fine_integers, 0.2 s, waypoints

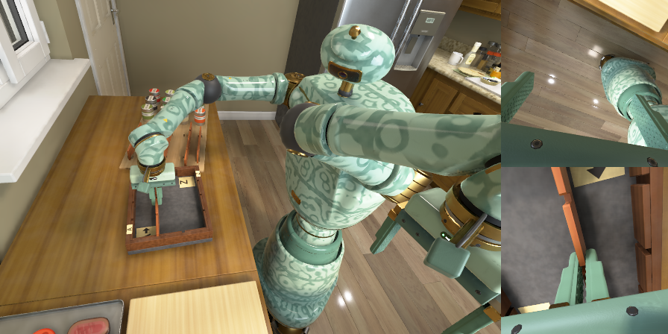R 614 -72 47, 0 0 -100, 99 -13 0, 5. L 348 452 338, 0 0 -100, 0 -100 0, 110. Base. Camera 651 509 649, -39 -68 -63, -91 40 13
61396,-7236,4659,23617,20657,18,549,34817,45178,33839,-31397,16,23,11000,0,0,0

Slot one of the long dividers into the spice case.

61383,-7221,4585,23622,20672,15,2249,34831,45175,33828,-31398,16,27,11000,4,12,0
